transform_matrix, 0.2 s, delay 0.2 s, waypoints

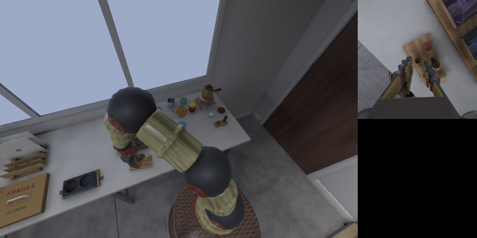R 450 280 903, -1 -1 -100, 78 -62 0, 25. Base. Camera 45 165 1807, 55 -25 -80, -41 -91 0
matrix: 0.623 0.783 -0.005 0.450 0.783 -0.623 -0.008 0.280 -0.010 0.001 -1.000 0.903; gripper: 0.025
base: 0.000 0.000 0.000

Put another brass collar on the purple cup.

matrix: 0.613 0.790 -0.003 0.450 0.790 -0.613 0.000 0.280 -0.002 -0.002 -1.000 0.882
base: 0.001 -0.001 0.000
